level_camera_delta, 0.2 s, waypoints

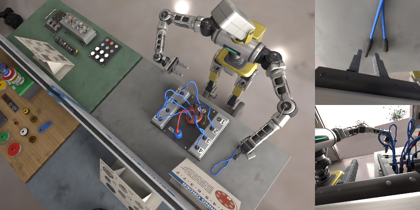R -29 1259 711, 81 -5 -59, -59 0 -81, 51. L 337 1472 217, 19 98 3, -38 4 92, 30. Base. Camera 1539, -15 92 35, 99 16 0

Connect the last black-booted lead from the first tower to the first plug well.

L500519500500501501500
